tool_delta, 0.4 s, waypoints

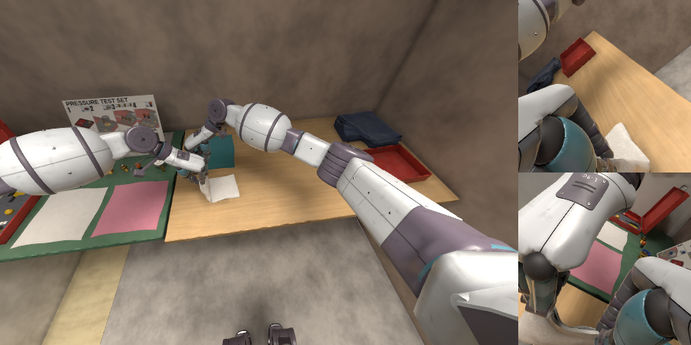R -247 561 523, -2 100 -9, -99 -3 -12, 0, tips 20 47 154, 25 65 155, 9 56 79. L -235 563 427, 3 100 9, -99 4 -12, 0, tips 22 -44 154, 25 -65 155, 9 -56 78. Base. Camera 699, 0 77 64, 100 0 0

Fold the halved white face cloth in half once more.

R501506500t504518494i503484494m500500500 L499505500t501482494i503517494m500500500 B500500500
